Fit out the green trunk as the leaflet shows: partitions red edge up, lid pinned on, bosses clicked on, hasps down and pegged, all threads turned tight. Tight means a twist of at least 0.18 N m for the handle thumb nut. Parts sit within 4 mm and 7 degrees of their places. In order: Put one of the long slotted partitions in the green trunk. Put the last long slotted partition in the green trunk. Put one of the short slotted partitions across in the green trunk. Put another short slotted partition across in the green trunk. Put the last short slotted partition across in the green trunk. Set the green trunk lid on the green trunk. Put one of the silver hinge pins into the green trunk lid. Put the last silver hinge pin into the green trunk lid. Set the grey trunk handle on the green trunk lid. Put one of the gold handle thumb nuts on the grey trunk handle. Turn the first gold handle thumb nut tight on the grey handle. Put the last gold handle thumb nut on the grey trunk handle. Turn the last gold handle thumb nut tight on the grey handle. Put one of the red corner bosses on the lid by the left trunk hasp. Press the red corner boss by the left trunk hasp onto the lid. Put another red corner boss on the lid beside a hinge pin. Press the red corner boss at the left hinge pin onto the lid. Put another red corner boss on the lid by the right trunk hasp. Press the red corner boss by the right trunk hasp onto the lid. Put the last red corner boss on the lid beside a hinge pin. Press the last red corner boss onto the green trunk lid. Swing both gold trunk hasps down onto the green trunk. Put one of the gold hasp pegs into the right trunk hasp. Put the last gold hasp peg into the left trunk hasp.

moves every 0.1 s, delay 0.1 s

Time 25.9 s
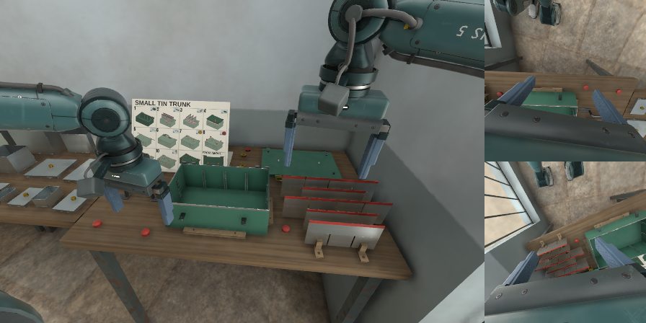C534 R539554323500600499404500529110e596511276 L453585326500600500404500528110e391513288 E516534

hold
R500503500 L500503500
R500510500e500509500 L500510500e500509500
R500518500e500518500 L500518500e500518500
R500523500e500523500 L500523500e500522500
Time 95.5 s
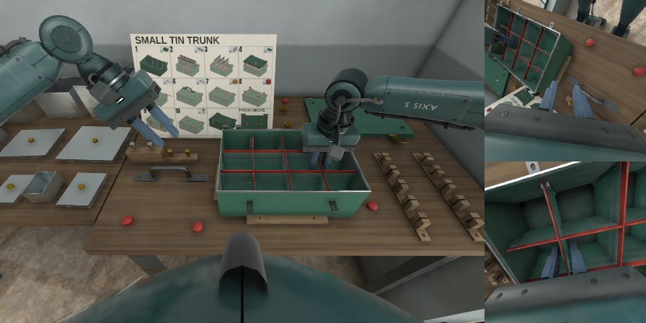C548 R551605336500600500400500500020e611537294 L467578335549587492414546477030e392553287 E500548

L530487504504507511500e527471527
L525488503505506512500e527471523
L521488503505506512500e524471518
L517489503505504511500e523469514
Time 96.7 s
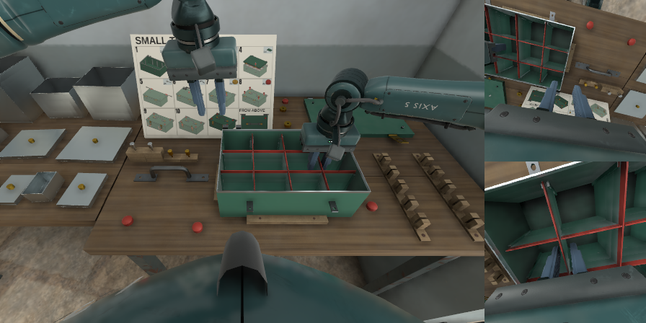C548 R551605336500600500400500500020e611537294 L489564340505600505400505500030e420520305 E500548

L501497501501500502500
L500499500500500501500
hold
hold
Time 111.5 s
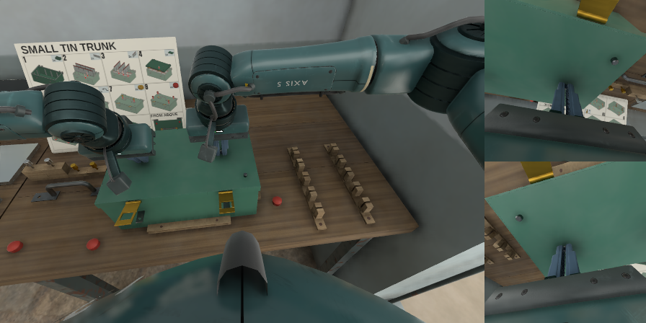C548 R492590337497597525401500488005e567528311 L447590331494589545401500487005e383529278 E500548

R500504500 L500504500
R500504500 L500504500
R500503499 L500504500
R500502499
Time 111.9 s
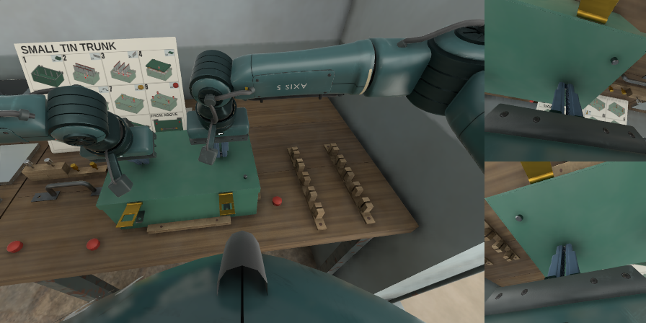C548 R492591336497597525401500488005e567529311 L447591331494589545401500487005e383529278 E500548

hold
hold
L500500500500500500517
R500500499500500500517
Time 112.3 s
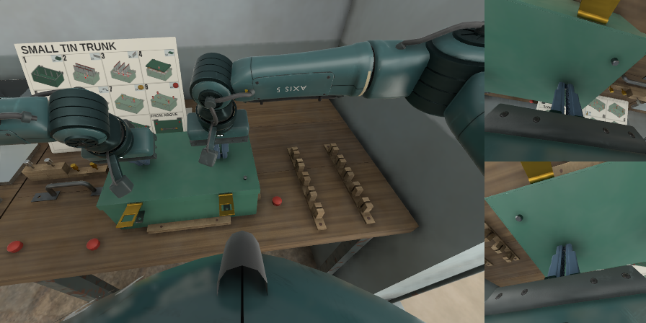C548 R492592336497597525401500488005e567529311 L447592331494589545401499487005e383530278 E500548

hold
hold
hold
hold
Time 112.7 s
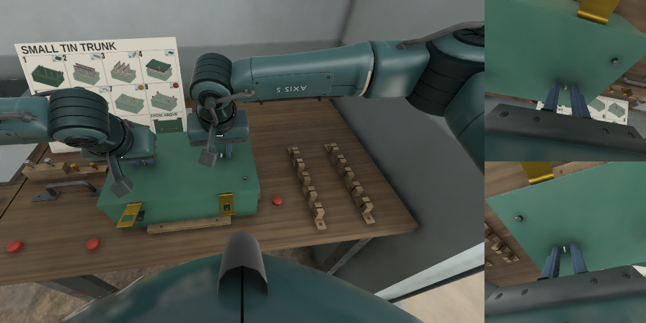C548 R492592336497597525401500488022e567529311 L447592331494589545401500487022e383530278 E500548

hold
R500494498 L500492496
R501489497 L498484493500500500506
R501487496 L486482496501495500500
R501489497 L471487503501490501500
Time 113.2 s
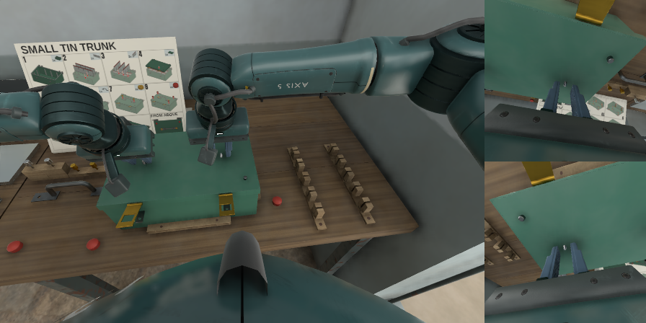C548 R492590335497597525401500488022e568528311 L447589330494589545401500487023e382529277 E500548

R500494499 L456497509502486501500e486501476
L447505511503483502500
L443509512503482502500
L444510511503482502500
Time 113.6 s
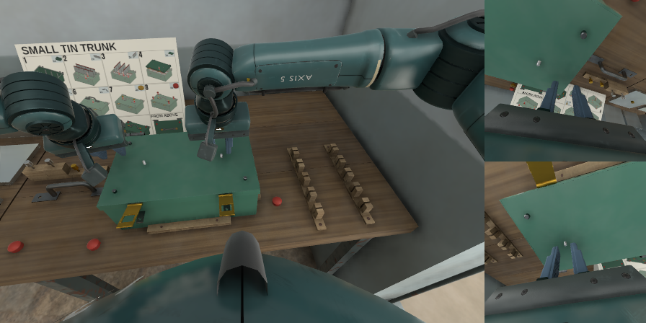C548 R493587335497597525401500488022e568526311 L430587333483587546406499467028e377530267 E500548

L443509511503482502500
L444509511503482501500
L445509511503482501500
L444509511503481502500
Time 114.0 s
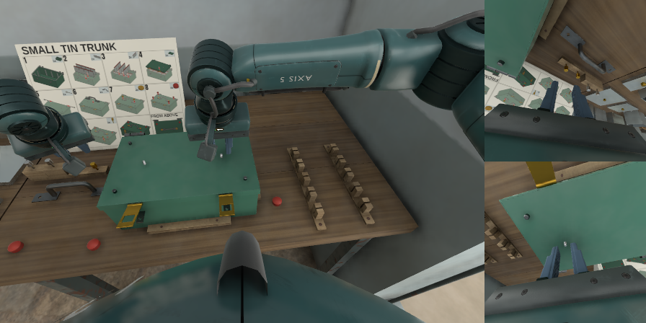C548 R493587335497597525401500488022e568526311 L405591338469585542418499443028e373534259 E500548

L447509510503482502500e500500497
L452510509503485502500
R500499499 L469512506502490501500
L488515502
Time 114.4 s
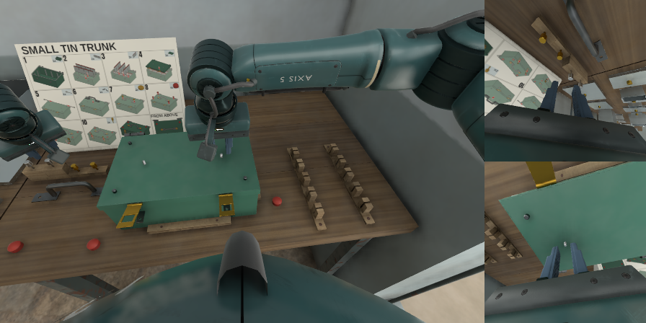C548 R493587335497597525401500488022e568526311 L381595342456582536436500423028e372535257 E500548

L497509501500499500500
L500503500
hold
hold
hold
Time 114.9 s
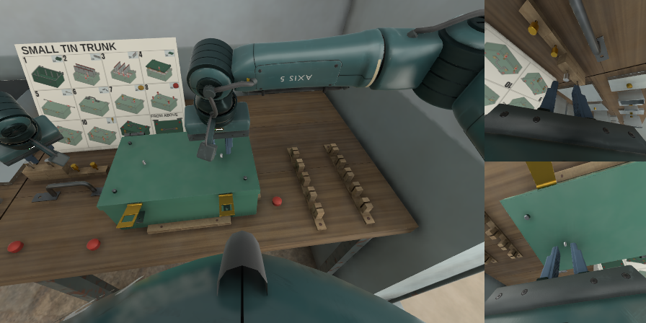C548 R493587334497597525401500488022e568526311 L378599343455582535439500421028e372536257 E500548

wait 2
L496506503
L493513505
L492515506
L492514505
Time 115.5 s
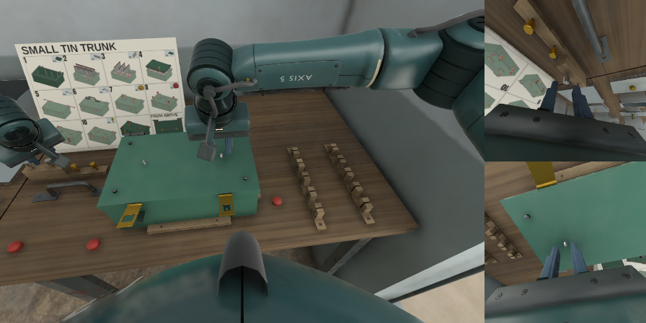C548 R493587334497597525401500488022e568526311 L376602344455582535439500421028e373536258 E500548

L495508502
hold
L500500500
L500500500500500500472
hold
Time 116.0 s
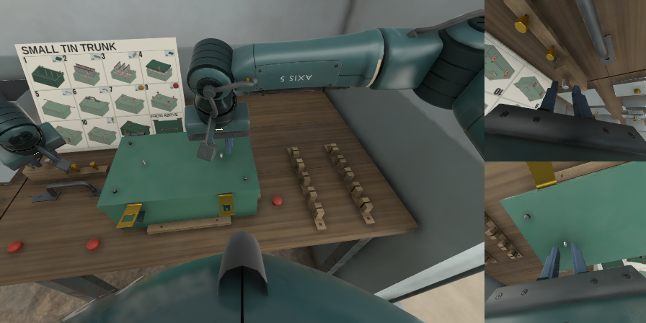C548 R493587334497597525401500488022e568526311 L374606345455582535439500421028e373537260 E500548

hold
hold
hold
hold
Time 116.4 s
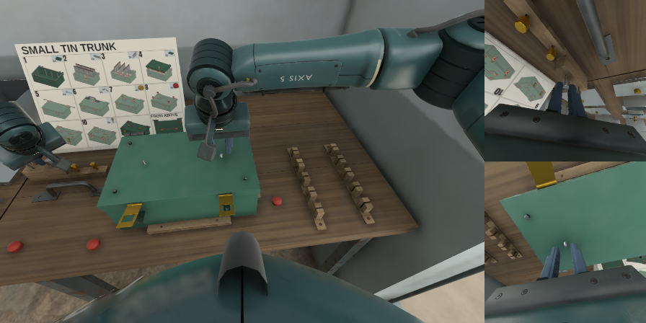C548 R493587334497597525401500488022e568526311 L374606345455582535439500421012e373537260 E500548

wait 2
L500492500
L500483500
R500500500 L500477500
L500475500500499500500
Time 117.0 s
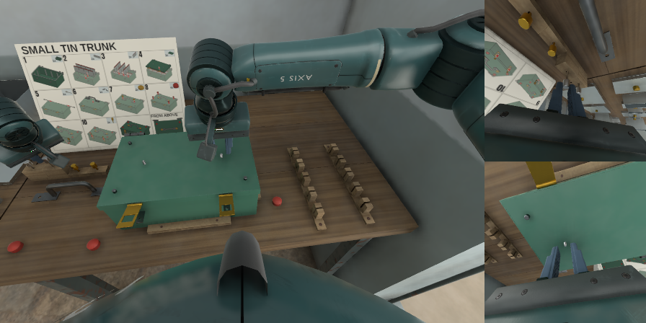C548 R493587334497597525401500488022e568526311 L374602345455582535439500421012e373536259 E500548

L503477501499498496500
L508481502497496491500
L515493503494492480500e504493510
L523504505492488470500e506493516
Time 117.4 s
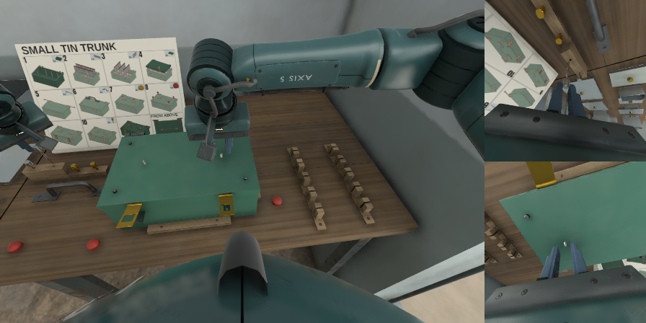C548 R493587335497597525401500488022e568526311 L376593345460586532442502419012e373534258 E500548

L529509507490486464500
L532508508490485461500
L533507508489485460500
L533505508489485460500
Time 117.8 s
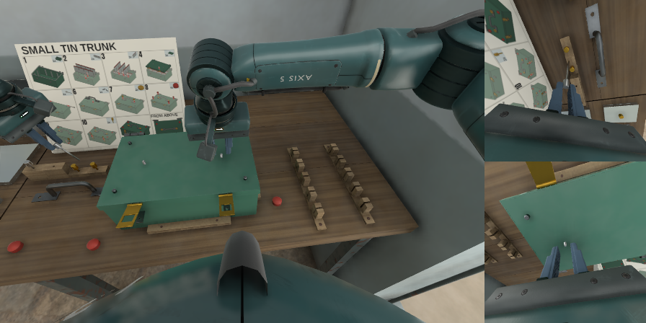C548 R492587335497597525401500488022e568526311 L387595348503599514465515408012e376533266 E500548

L533504509489484460500
L531502509490484461500
L527501509491486464500
L522500509492488470500
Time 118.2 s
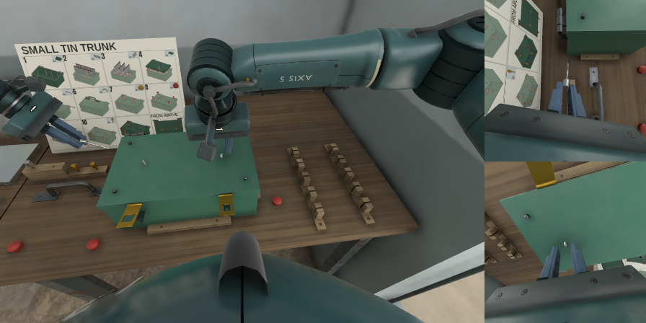C548 R492587334497597525401500488022e568526311 L401597352557582506496510401012e381540275 E500548

L516499507495492479500
L510499504497495486500
L505500501498497493500
hold
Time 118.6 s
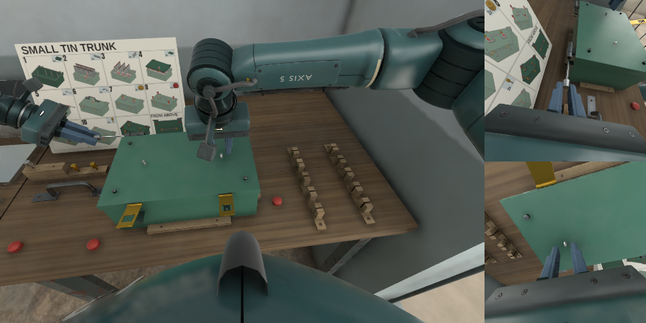C548 R492587334497597525401500488022e568526310 L408597355579560509511501401012e384548279 E500548

hold
hold
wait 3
L501500501500502500500
L503501501500503500500
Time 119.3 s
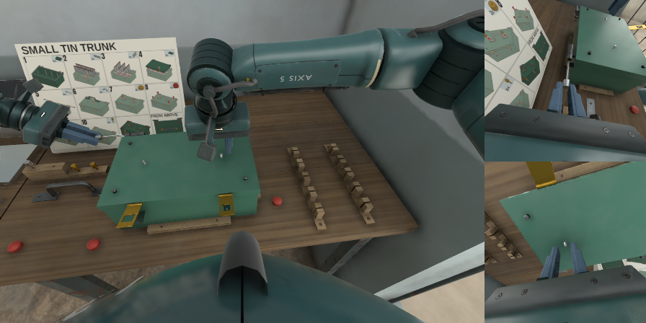C548 R493587335497597525401500488022e568526311 L409597355581557510513499401012e384548279 E500548

L505501501e502505503
L505501500500501500500e501507500
L505500500e500503499
L504500501
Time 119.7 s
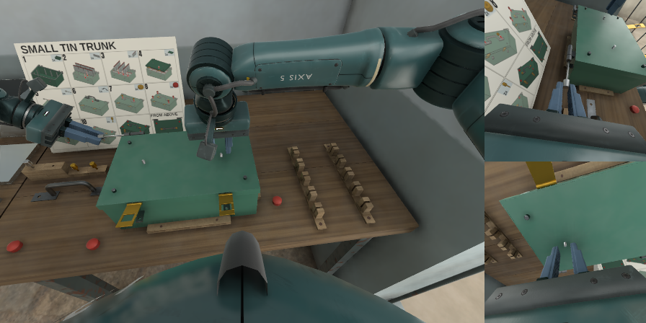C548 R493586334497597525401500488022e568526310 L411597355581557508510499400012e386550280 E500548

L502500501
hold
hold
L504500500
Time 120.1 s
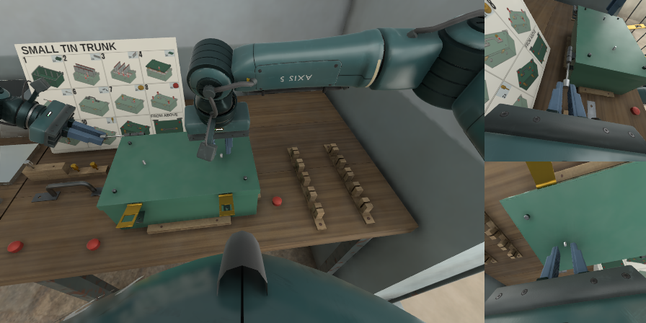C548 R493587335497597525401500488022e568526311 L412597356582557508510499400012e386550281 E500548

L508500501
L511500501
L512500501
L513500502
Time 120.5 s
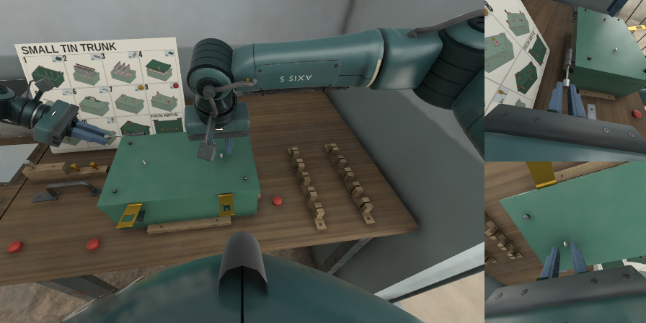C548 R492587335497597525401500488022e568526311 L415597356582557508510499400012e385550280 E500548

L514500502
L514500501
L512500501
L509500501
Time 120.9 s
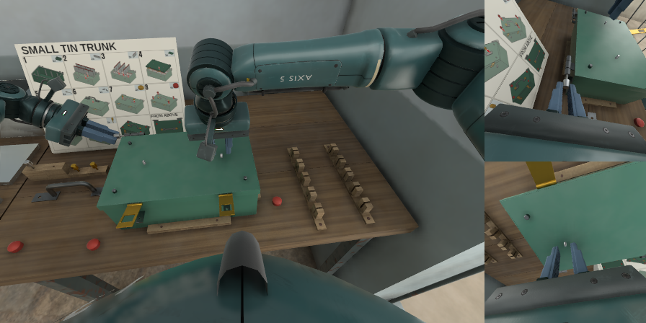C548 R492587335497597525401500488022e568526311 L421597357581557508510499400012e385550280 E500548

L506500501
hold
hold
hold
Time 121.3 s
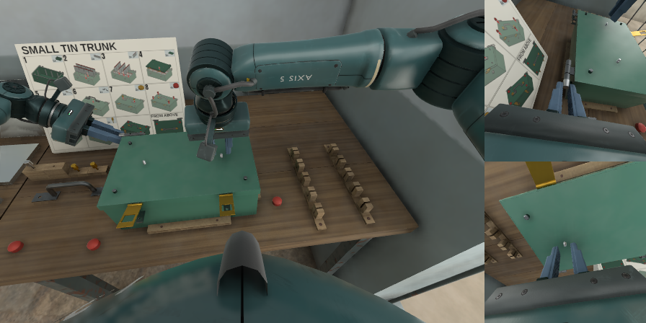C548 R493587335497597525401500488022e568526311 L423597357581557508510499400012e385550280 E500548

hold
L500500499500500500512
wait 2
L499500500
hold
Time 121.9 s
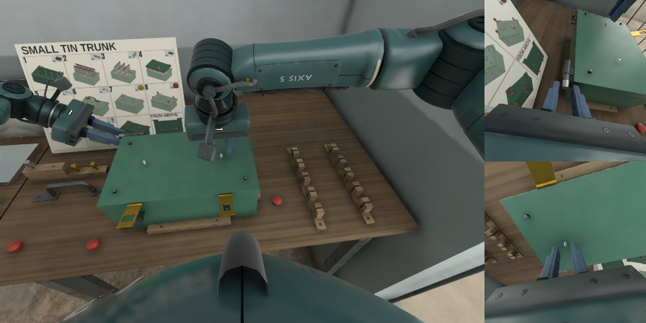C548 R492587335497597525401500488022e568526311 L423597357581558508510499400024e385550279 E500548

hold
hold
R500489500 L494495499
R500479500 L488489499
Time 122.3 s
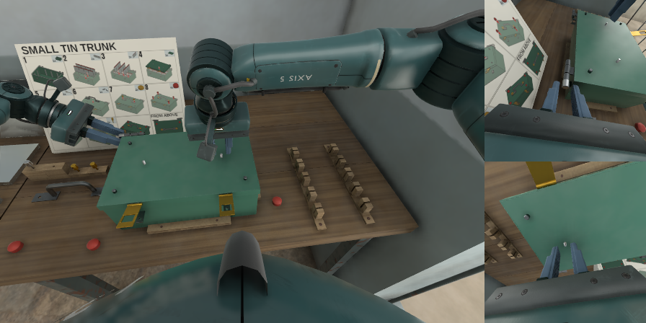C548 R493587335497597525401500488022e568526311 L423597357581557508510499400024e385550279 E500548

R500475500 L487477499
R500478500 L491466499
R500487500 L495461499
R500496500 L498461499e496483498
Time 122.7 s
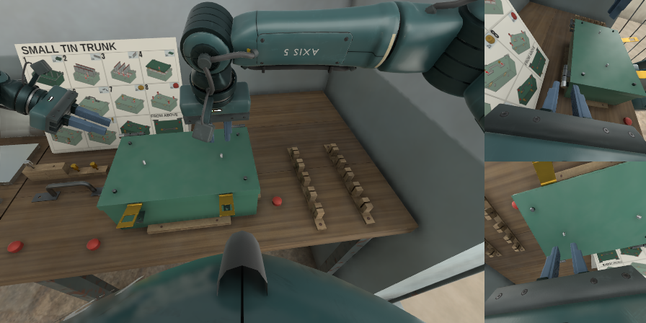C548 R492576335497597525401500488022e568522310 L418586356582557508510499401024e383547278 E500548

L500470500
L501480500
L500490500
hold
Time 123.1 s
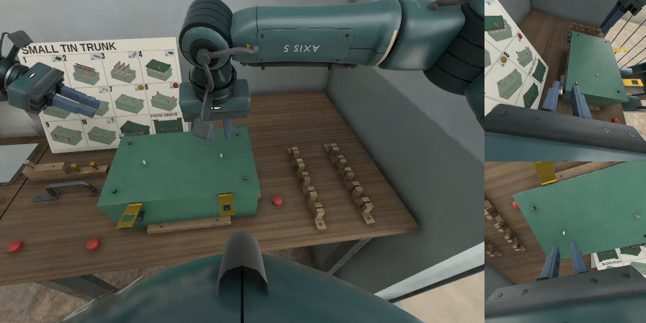C548 R492576335497597525401500488022e568521310 L418574356581557508510499401024e382541277 E500548

hold
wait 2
B500500501
B502504508
B503510521
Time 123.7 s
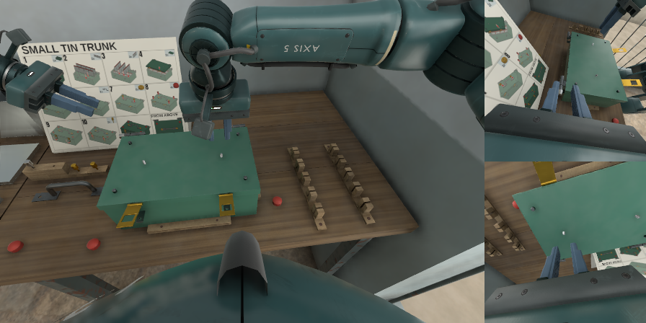C548 R492576335497597525401500488022e568521309 L418573356582557508510499401024e382541278 E500548

B505517536
B506523549
B508528559
B509532566
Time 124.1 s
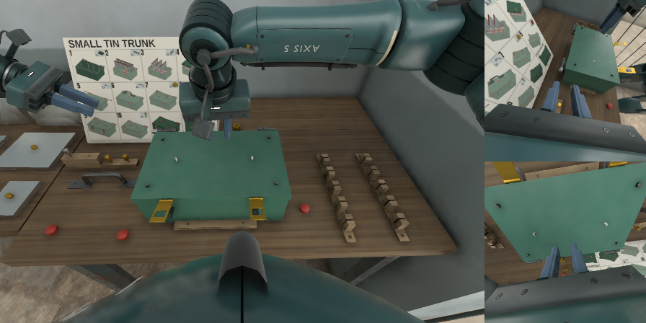C548 R492576335497597525401500488022e571521308 L418574356581557508510499401024e385541280 E500548

B509534571
B508534571
B508533569
B508530563
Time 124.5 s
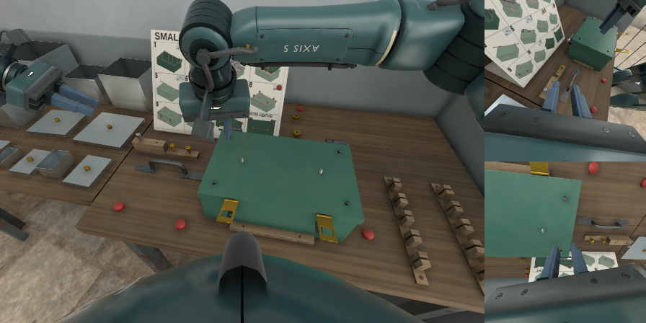C548 R492576335497597525401500488022e572521307 L418574356582557508510499401024e386541280 E500548

B507525554
B505520543
B503514530
B502507516
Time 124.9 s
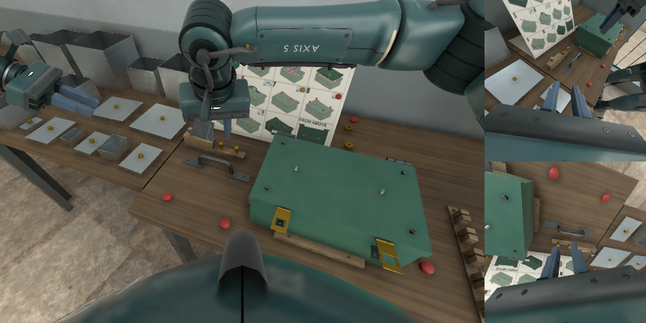C548 R493576335497597525401500488022e568521309 L418574356582557508510499401024e383541277 E500548

hold
hold
hold
hold
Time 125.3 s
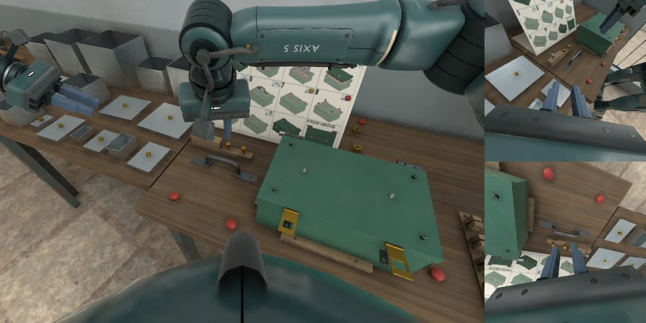C548 R492576335497597525401500488022e568521310 L418573356582557508510499401024e382541277 E500548

hold
hold
R499501501501500500506
R496505508503498501500
R491511518506496502500
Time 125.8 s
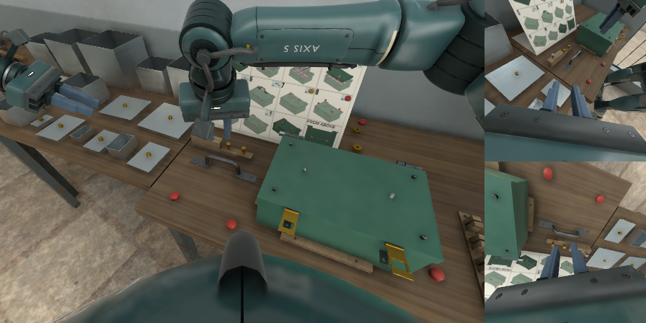C548 R492576335497597525401500488022e568521310 L418574356582557508510499401024e382541278 E500548

R485519531511494503500
R480525540516492504500
R477528545518491505500
R476529548519490505500
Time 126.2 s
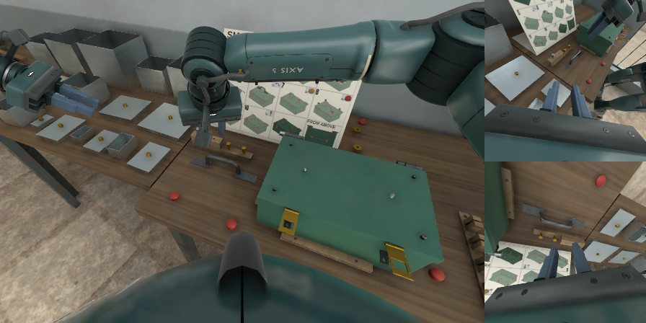C548 R486584347490591540402498479028e565526311 L418574356582557508510499401024e382541278 E500548

R477527546518490505500
R478525542517491505500
R483519532513493504500
R489512521509496502500
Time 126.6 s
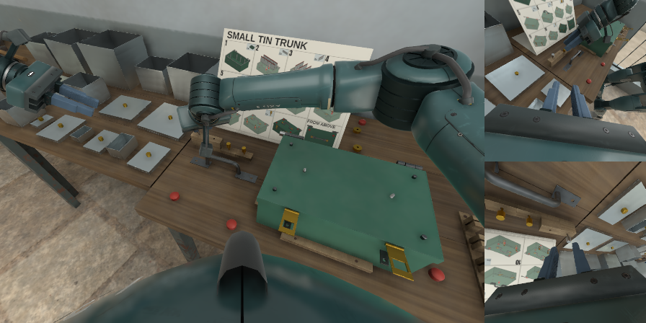C548 R476596367477577560406499465028e558536311 L418574356581557508510499401024e382541277 E500548

R495506511505498501500
hold
R500500500
hold
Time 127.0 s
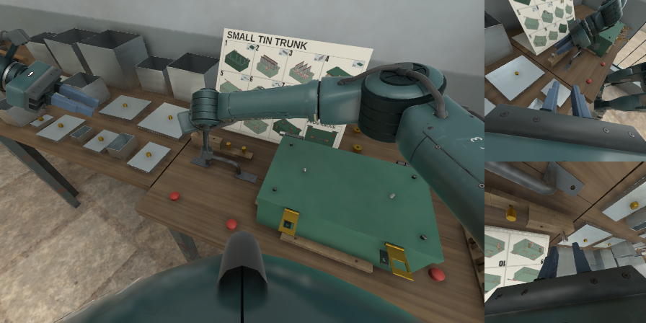C548 R473599373473571565408500461028e555540311 L418574356582557508510499401024e382541278 E500548

hold
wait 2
R498506505
R495511510
R494513511
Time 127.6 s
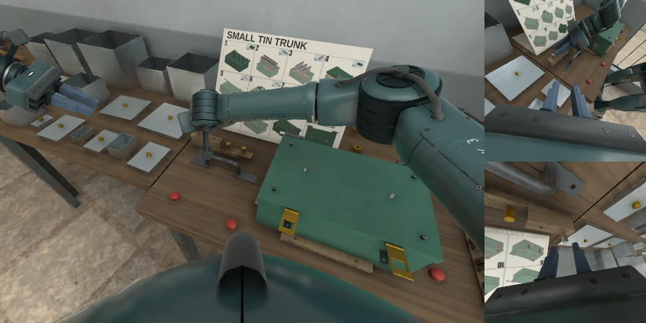C548 R473600374473571565408500462028e554541311 L418573356582557508510499401024e382541278 E500548

R494512510
R497507506
hold
hold
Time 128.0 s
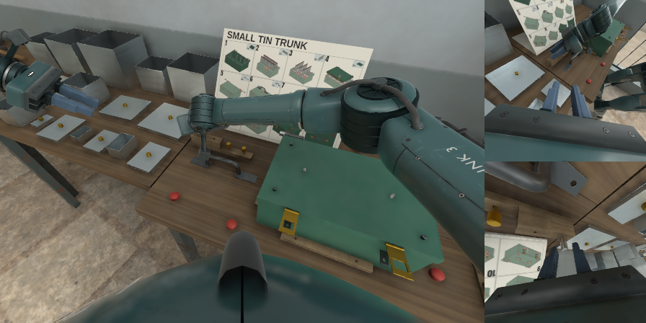C548 R470605378473571565408500461028e550544310 L418574356582557508510499401024e382541277 E500548

R500500500500500500472
hold
hold
hold
hold
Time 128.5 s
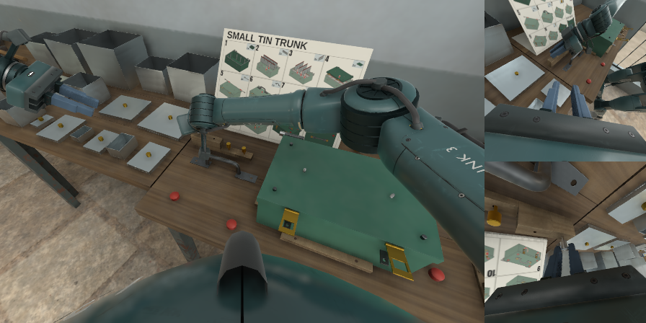C548 R470605378473571565408500461012e550544310 L418574356582557508510499401024e382541278 E500548

hold
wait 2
R500491500
R500482500
R500476500
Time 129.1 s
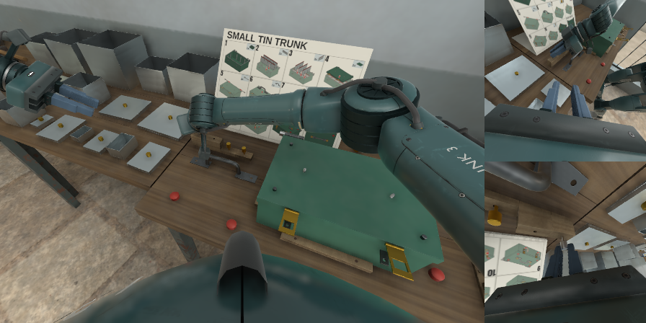C548 R470605378473571565408500461011e550544310 L418574356582557508510499401024e382541278 E500548

R500474500
R500468500
R502462499500501501500
R511458496497504503500
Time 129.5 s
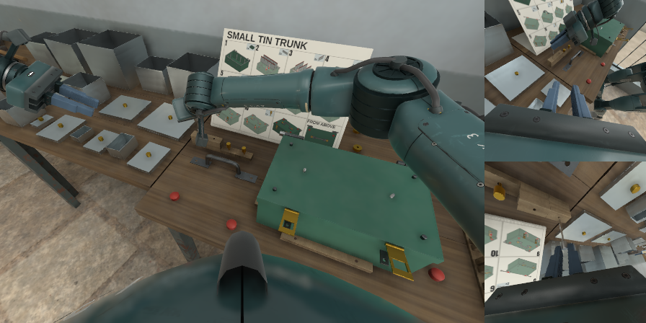C548 R470592378473571565408500461011e552537311 L418574356582557508510499401024e382541277 E500548

R523458492494507506500
R539474487490512510500
R552492482487517513500
R558501480485519514500
